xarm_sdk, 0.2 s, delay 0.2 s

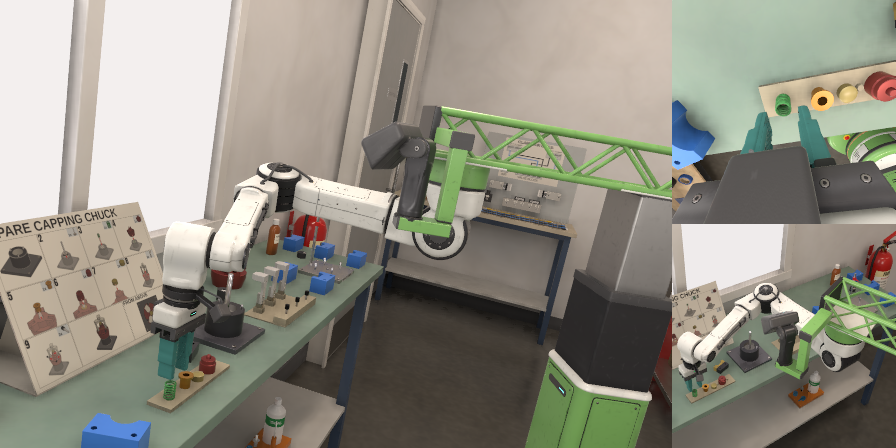R 809 234 70, 0 0 -100, -35 -94 0, 32. Base. Camera 626 1175 564, -6 -98 -20, -98 3 17
arm.set_servo_cartesian([809.1, 234.4, 69.9, 179.9, -0.2, -20.3])
arm.set_gripper_position(293)
base.move(0.0, 0.0, 0.0)

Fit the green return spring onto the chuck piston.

arm.set_servo_cartesian([810.2, 234.1, 45.9, 180.0, 0.3, -20.3])
